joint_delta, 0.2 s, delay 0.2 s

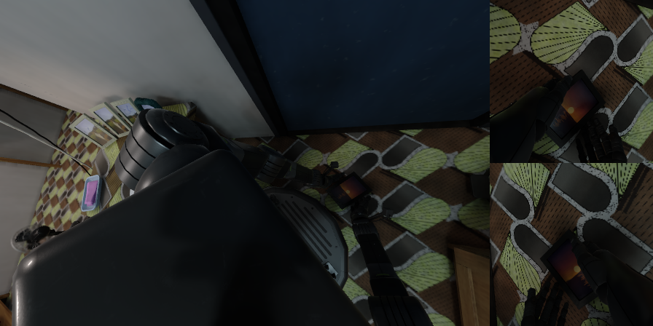R joints 38 4 -67 27 3 5 151, 389 -10 92, 18 89 -43, 36 -46 -81, 30, tips 55 104 74, 27 143 97, 4 154 102, -18 145 97, -40 123 85. L joints 41 4 -77 26 34 6 128, 387 6 91, 16 -89 -44, -37 -46 80, 28, tips 56 -104 74, 27 -143 97, 4 -150 106, -18 -144 98, -40 -122 85. Torso joints 22. Base. Head 55 60. Camera 253 55 1011, -16 41 -90, 72 -57 -39

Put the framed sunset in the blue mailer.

R503495497492501503502501t501500500i500500500m500500500r500500500l500500499 L504489494485505500501500i499500500m500497496r500500500l500500500 B500500500
